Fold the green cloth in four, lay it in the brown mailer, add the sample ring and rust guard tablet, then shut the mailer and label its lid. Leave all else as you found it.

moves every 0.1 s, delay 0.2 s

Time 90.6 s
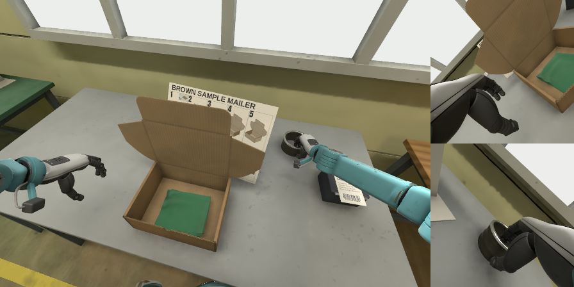C548 R585652375503594534507466594032t515523624i521570626m504571625e603582274 L413614314500600500466500406061t515491625i521416625m504416625e375583228 E500548

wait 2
Rt500505500i500494500m500495500
hold
Rt500505500i500494500m500495500
Rt500505500i500494500m500495500
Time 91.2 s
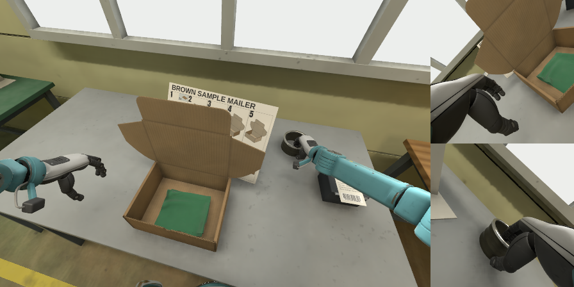C548 R585653375502594534507466594030t515524624i521569626m504570625e602583274 L413614314500600500466500406061t515491625i521416625m504416625e375583228 E500548

Rt500504500i500494500m500495500
Rt500504500i500494500m500495500
Rt500504500i500493500m500495500
Rt500504500i500493500m500495500
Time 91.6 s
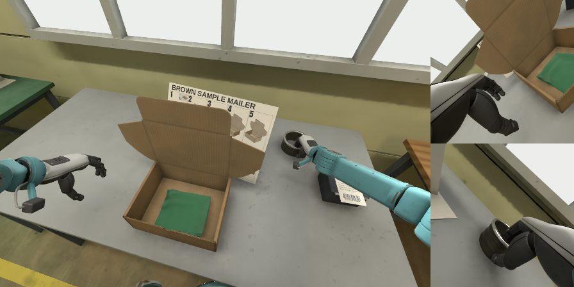C548 R585653375503594534507466594016t515531624i521561626m504563625e602583274 L413614314500600500466500406061t515491625i521416625m504416625e375583228 E500548

Rt500505500i500493499m500495500
Rt500505500i500495499m500495500
Rt500505500i500498499m500495500
Rt500506498i499495498m500498499
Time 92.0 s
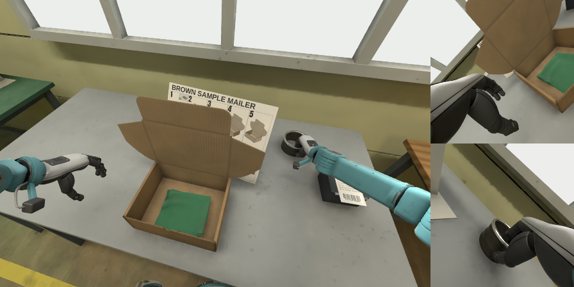C548 R585653375503594534507466594005t515535624i521554626m504557626e602583274 L413614314500600500466500406061t515491625i521416625m504416625e375583228 E500548

Rt502518493i499487495m500494497
Rt504529486i498479490m501490494
Rt504532484i498477488m501489493
Ri497476488m501488493
hold
Rm500488494
hold
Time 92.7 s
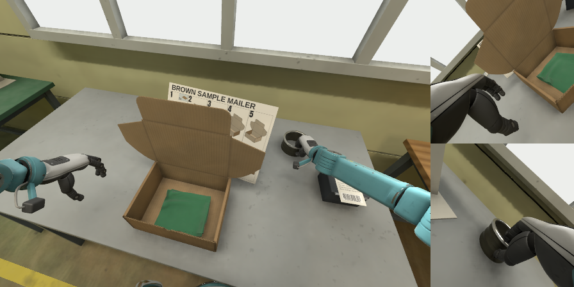C548 R585653375502594534507466594000t515539624i521552626m504555625e602583274 L413614314500600500466500406061t515491625i521416625m504416625e375583227 E500548

R500498500 L499497500
R500487500 L496485501502501501500
R500473500 L492470501503501502500
R498459498e522477498 L489457501504501502500
